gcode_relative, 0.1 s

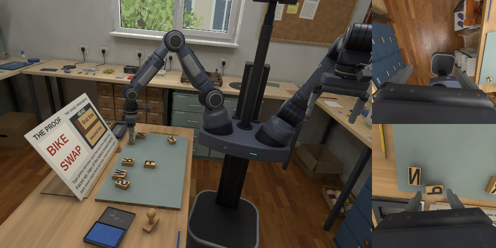R 262 -557 68, 0 0 -100, 91 41 0, 64. L 443 219 414, 0 0 -100, 0 -100 0, 110. Base. Camera 1176 -52 667, -87 -21 -45, -28 96 8

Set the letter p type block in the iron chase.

T1 G91 G1 X0.0 Y-0.6 Z-3.0
